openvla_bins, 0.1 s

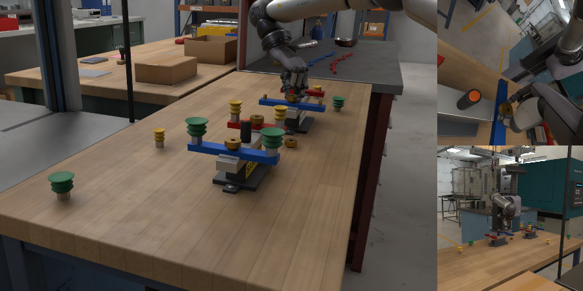R 172 -116 931, -2 93 37, 63 30 -72, 10, tips 13 25 104, 12 57 105, 6 37 53, -8 35 48. Base. Camera 1204, 2 -93 -37

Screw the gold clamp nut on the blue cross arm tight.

128 128 129 127 168 143 0 128 127 129 128 128 128 128 128 128 127 129 127 128 128 128
